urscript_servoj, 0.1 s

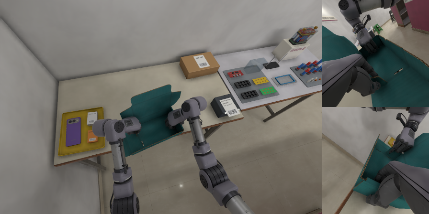R joints 48 -8 65 28 -107 -75, 617 -116 834, 2 -8 -100, -1 100 -8, 21, tips 17 19 126, 21 51 118, 5 60 121, -12 63 117, -28 42 57. L joints 43 -6 76 37 -101 -62, 625 103 858, 7 -9 -99, -21 97 -10, 0, tips 14 -38 123, 21 -49 125, 5 -46 62, -12 -43 55, -28 -40 50. Torso joints 355. Base. Camera 342 78 1634, 45 -16 -88, -24 -97 5
servoj([0.8462, -0.1370, 1.1288, 0.4915, -1.8705, -1.3151]) # right
rq_move(199) # right
set_thumb([0.017, 0.019, 0.126]) # right
set_index([0.021, 0.051, 0.118]) # right
set_middle([0.005, 0.060, 0.121]) # right
set_ring([-0.012, 0.063, 0.117]) # right
set_little([-0.028, 0.042, 0.057]) # right
servoj([0.7585, -0.1003, 1.3314, 0.6441, -1.7648, -1.0808]) # left
rq_move(255) # left
set_thumb([0.014, -0.038, 0.123]) # left
set_index([0.021, -0.049, 0.125]) # left
set_middle([0.005, -0.046, 0.062]) # left
set_ring([-0.012, -0.043, 0.055]) # left
set_little([-0.028, -0.040, 0.050]) # left
set_torso([0.355])
set_base([0.000, 0.000, 0.0000])

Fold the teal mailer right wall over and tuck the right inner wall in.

servoj([0.8464, -0.1200, 1.1446, 0.5221, -1.8867, -1.2775]) # right
rq_move(234) # right
set_thumb([0.019, 0.027, 0.125]) # right
set_index([0.021, 0.053, 0.121]) # right
set_middle([0.005, 0.061, 0.122]) # right
set_little([-0.028, 0.040, 0.058]) # right
servoj([0.7569, -0.0975, 1.3176, 0.6503, -1.7602, -1.0795]) # left
rq_move(254) # left
set_thumb([0.019, -0.059, 0.115]) # left
set_index([0.019, -0.028, 0.114]) # left
set_middle([0.005, -0.045, 0.063]) # left
set_ring([-0.012, -0.043, 0.056]) # left
set_little([-0.027, -0.040, 0.050]) # left
set_base([0.000, 0.000, -0.0001])
